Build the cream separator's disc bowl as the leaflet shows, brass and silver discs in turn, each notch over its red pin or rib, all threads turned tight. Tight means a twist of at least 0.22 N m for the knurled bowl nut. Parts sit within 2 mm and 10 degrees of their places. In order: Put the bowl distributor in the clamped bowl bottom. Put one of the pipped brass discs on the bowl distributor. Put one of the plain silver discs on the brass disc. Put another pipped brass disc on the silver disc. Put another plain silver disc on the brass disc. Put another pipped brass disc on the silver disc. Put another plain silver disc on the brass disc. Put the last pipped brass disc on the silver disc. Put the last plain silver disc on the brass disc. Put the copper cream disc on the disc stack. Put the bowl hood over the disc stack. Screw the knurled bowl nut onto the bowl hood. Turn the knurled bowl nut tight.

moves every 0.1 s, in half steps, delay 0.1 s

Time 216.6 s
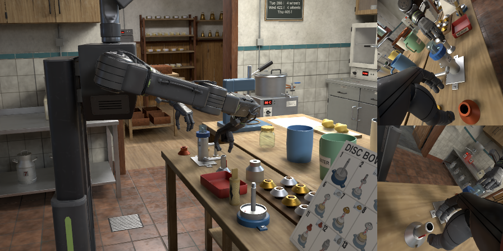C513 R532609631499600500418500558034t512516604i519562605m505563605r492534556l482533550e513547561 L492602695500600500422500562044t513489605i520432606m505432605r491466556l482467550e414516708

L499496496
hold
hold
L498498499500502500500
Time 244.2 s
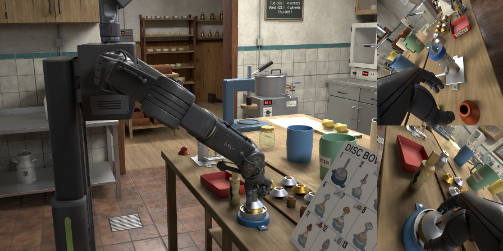C513 R544618524498600500548501588053t512506605i520571605m505571605r492535547l482535543e487533465 L492602694500600500422500563044t513489605i520432606m505432605r491466556l482467550e414517709

Rt500499500i500501500m500501500r500499500
Rt500498500i500502500m500502500r500499500
Rt500498500i500503500m500503500
Rt500497500i500503500m500503500
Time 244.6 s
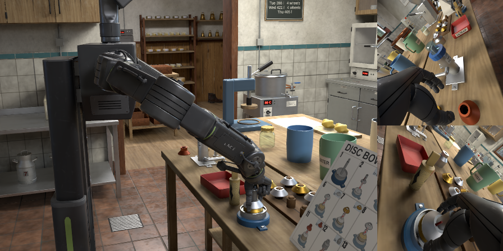C513 R544618524498600500548501588057t512504605i520573605m505573605r492534547l482535543e487533465 L492602694500600500422500563044t513489605i520432606m505432605r491466556l482467550e414517709

Ri500505500m500505500r500500501l500500501
Rr500499503l500500503
Rr500499506l500499503
Rl501498505
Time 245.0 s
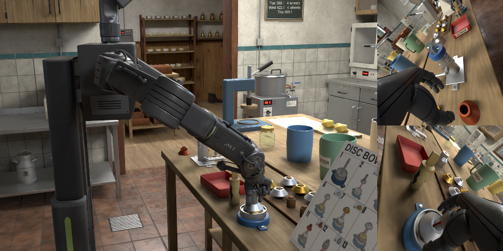C513 R544618524498600500548501588064t512501605i520578605m505578605r492534549l482535545e487533465 L492602694500600500422500563044t513489605i520432606m505432605r491466556l482467550e414517709

hold
R498498499r500500502l500500502
R498482499500502500500r500500502l500500502
R498454499501504498500
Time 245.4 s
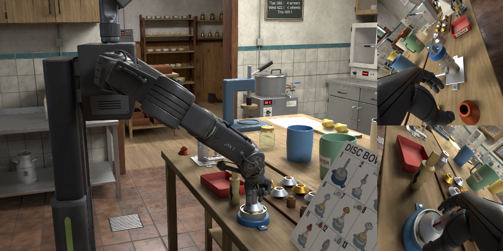C513 R544618524498600500548501588065t512501605i520578605m505578605r492533554l482533549e487533465 L492602694500600500422500563044t513489605i520432606m505432605r491466556l482467550e414517709

R498422499501508498500e477464482
R499396502499510497500e471460480
R505396523499512497500e487462489
R519418555499512497500
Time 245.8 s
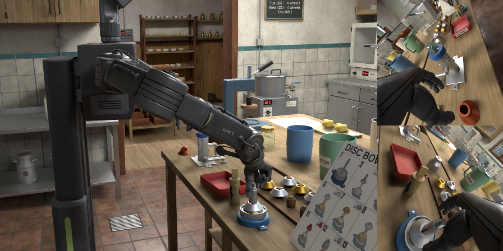C513 R544605524499600500552500585065t512501605i520578605m505578605r492533555l482533550e483528463 L492602694500600500422500563044t513489605i520432606m505432605r491466556l482467550e414517709

R532454587501512498500
R541490604501512498500
R545518612500512500500
R542536613500512500500
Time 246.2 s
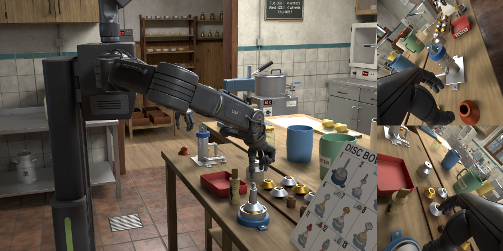C513 R550598538500600500558500581065t512501605i520578605m505578605r492533555l482533550e490525466 L492602694500600500422500563044t513489605i520432606m505432605r491466556l482467550e414517709

R541546611501512498500e590526589
R539552610503512499500
R539552610503512499500
R541554611501512498500
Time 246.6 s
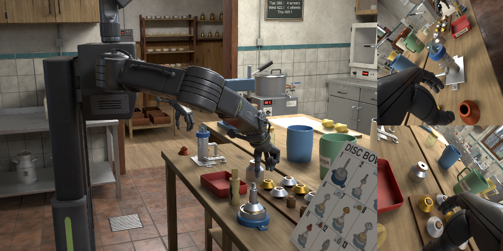C513 R557606556499600499564501577065t512501605i520578605m505578605r492533555l482533550e505528480 L492602694500600500422500563044t513489605i520432606m505432605r491466556l482467550e414516709

R536554599501510498500
R530554580501510498500
R518542553
R508526526
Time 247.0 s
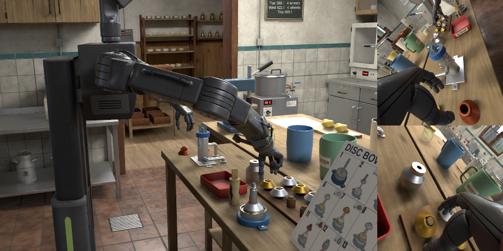C513 R564615573499600500568501573065t512501605i520578605m505578605r492533555l482533550e514536496 L492602695500600500422500563044t513489605i520432606m505432605r491466556l482467550e414516709

hold
hold
R498500499
hold
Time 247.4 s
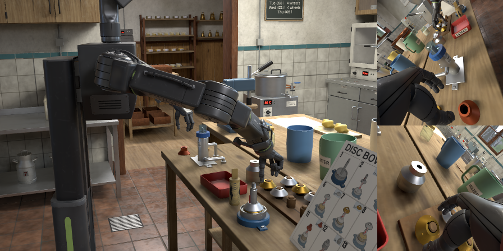C513 R565617575500600500569500573065t512501605i520578605m505578605r492533555l482533550e515540500 L492602694500600500422500563044t513489605i520432606m505432605r491466556l482467550e414516709

R498502499
R499514497
R499526497
R499536497
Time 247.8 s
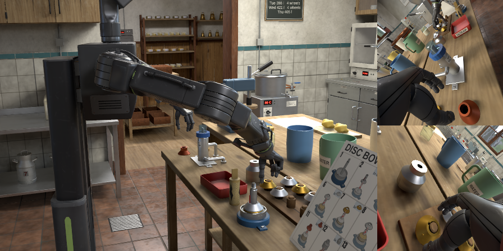C513 R565618575500600500569500573065t512501605i520578605m505578605r492533555l482533550e515540500 L492602694500600500422500563044t513489605i520432606m505432605r491466556l482467550e414516709

R499538497
R499526497
hold
hold
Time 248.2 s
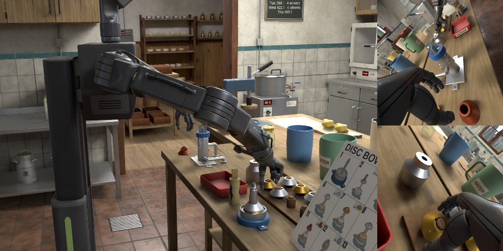C513 R565624575500600500569500573065t512501605i520578605m505578605r492533555l482533550e515544502 L492602694500600500422500563044t513489605i520432606m505432605r491466556l482467550e414516709

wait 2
Rt500504500i500495500m500495500
hold
Ri500495500m500495500
Rt500499500i500499500m500499500
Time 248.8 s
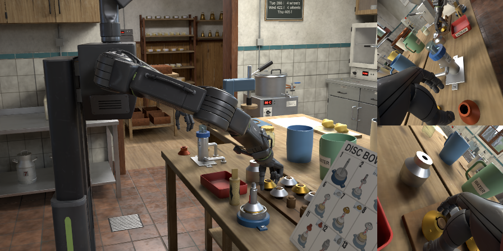C513 R565624575500600500569500573059t512503605i520575605m505575605r492533555l482533550e515544502 L492602694500600500422500563044t513489605i520432606m505432605r491466556l482467550e414516709

Rt500505500i500498500m500497500l500500499
Rt501509500i500496500m500495500r500500498l500500498
R499494497
R499484497t501509500i500495500m500495500r500500497l501500498
R496466494500496500500m500495499l501500498e505472491
R493448489500486500500t500509500i499495500r500500498e506452483
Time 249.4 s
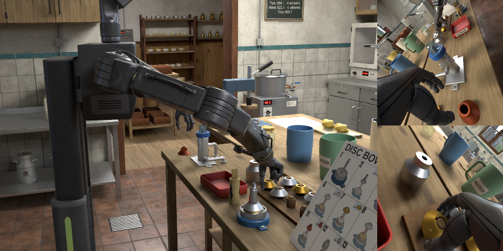C513 R565623575500600500569500573054t513506605i520572605m505572605r492533553l482533548e515543501 L492602694500600500422500563044t513489605i520432606m505432605r491466556l482467550e414516709

R485440470500472500500r500500498l500500498
R476436446500462500500
R467440421500456500500r500500498l500500498
R462442407502454501500
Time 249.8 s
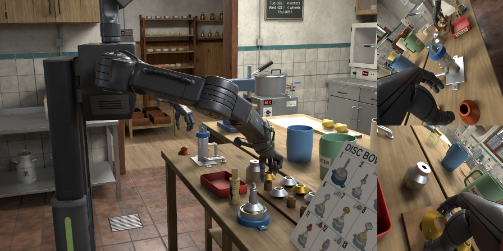C513 R563614571500600499559500581053t513506605i520572605m505572605r492533551l482533546e515535496 L492602695500600500422500563044t513489605i520432606m505432605r491466556l482467550e414517709

R458446399501452503500
R457448397501452503500r500501498l500501498
R455450394502450501500
R455450394502450501500
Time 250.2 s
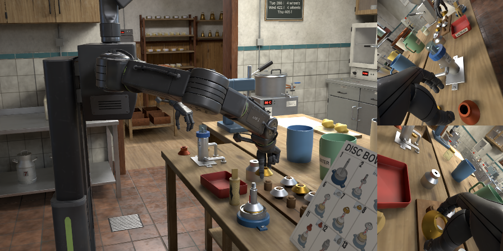C513 R557605555500600499536500593053t512506605i520572605m505572605r492533549l482533544e506530482 L492602694500600500422500563044t513489605i520432606m505432605r491466556l482467550e414517709

R455454394500450500500
R454464392499450502500r499501499l500501500
R457482397499452502500e454492461
R460506404501452503500
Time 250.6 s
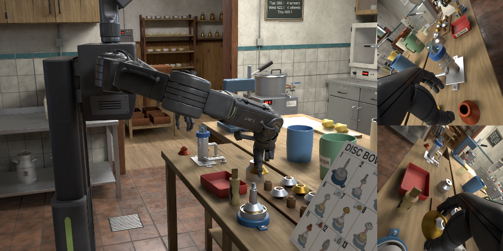C513 R550598538501600500508500600053t512506605i520572605m505572605r492534548l482534543e495530471 L492602694500600500422500563044t513489605i520432606m505432605r491466556l482467550e414517709

R470530427501454503500
R480548453499460502500i500496500r500501500
R489548477500472500500
R494532492500484500500
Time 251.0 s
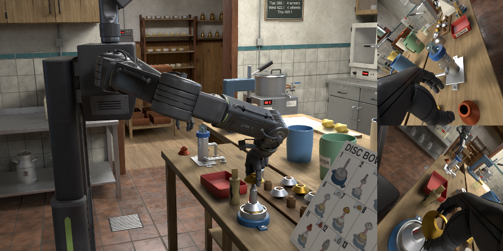C513 R544601525500600500482500598053t512506605i520572605m505572605r491535547l482535543e492531468 L492602694500600500422500563044t513489605i520432606m505432605r491466556l482467550e414517709

hold
hold
hold
hold
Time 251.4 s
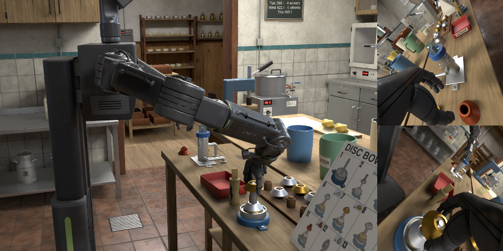C513 R544605524500600501475499597053t512506605i520572605m505572605r491535547l482535543e493533469 L492602694500600500422500563044t513489605i520432606m505432605r491466556l482467550e414517709

R500512500497500501500
R500524500497500503500
R500536500
R498538499
